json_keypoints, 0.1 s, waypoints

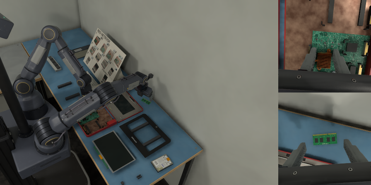R 710 -128 59, 33 12 -93, 33 -94 0, 82. L 359 -36 24, -1 -28 -96, -100 -1 1, 36. Base. Camera -8 -1016 1160, 44 58 -68, 83 -56 5
{"right": {"points": [669.5, -143.0, 171.0, 692.6, -80.6, 58.9, 726.6, -176.3, 58.7]}, "left": {"points": [360.0, -2.8, 139.6, 330.9, -36.4, 24.7, 386.5, -35.7, 23.9]}, "base": [0.0, 0.0, 0.000]}

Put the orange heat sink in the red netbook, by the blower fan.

{"right": {"points": [669.4, -143.1, 170.9, 692.5, -80.8, 58.8, 726.6, -176.5, 58.7]}, "left": {"points": [358.9, -1.9, 139.9, 332.0, -36.6, 25.1, 385.1, -35.9, 24.7]}, "base": [0.0, -0.2, -0.001]}
